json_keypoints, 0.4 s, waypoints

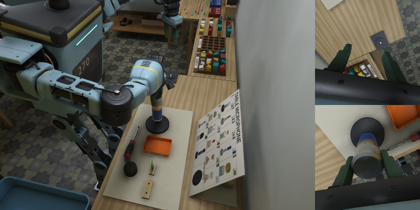R 392 11 195, 1 0 -100, -28 -96 0, 52. L 398 305 366, 2 0 -100, -77 63 -1, 62. Base. Camera 582 -687 889, -18 68 -71, 97 24 -2
{"right": {"points": [391.4, 11.8, 315.0, 402.2, 45.8, 195.0, 382.5, -23.1, 195.1]}, "left": {"points": [396.6, 304.9, 485.6, 366.7, 331.2, 365.2, 430.2, 279.3, 366.0]}, "base": [0.0, 0.0, 0.000]}

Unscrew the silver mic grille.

{"right": {"points": [392.8, 10.9, 314.9, 373.4, 35.8, 194.5, 413.3, -16.7, 195.3]}, "left": {"points": [396.8, 304.1, 485.3, 367.2, 331.1, 365.0, 430.4, 278.9, 365.7]}, "base": [0.1, 0.4, 0.001]}
